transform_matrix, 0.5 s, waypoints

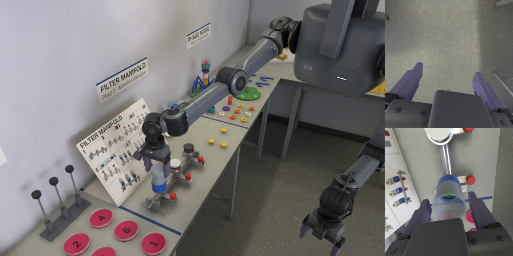R 693 -266 163, 0 0 -100, -41 91 0, 71. L 438 275 62, 0 0 -100, 0 -100 0, 94. Base. Camera 1116 437 904, -54 -63 -56, -76 65 0
right matrix: -0.912 -0.411 0.003 0.693 -0.411 0.912 -0.001 -0.266 -0.002 -0.002 -1.000 0.163; gripper: 0.071
left matrix: 1.000 0.000 0.000 0.438 0.000 -1.000 0.000 0.275 0.000 0.000 -1.000 0.062; gripper: 0.094
base: 0.000 0.000 0.000

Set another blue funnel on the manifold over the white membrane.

right matrix: -0.112 -0.994 0.003 0.692 -0.994 0.112 0.001 -0.266 -0.001 -0.003 -1.000 0.177
left matrix: 1.000 0.000 0.000 0.438 0.000 -1.000 0.000 0.275 0.000 0.000 -1.000 0.061
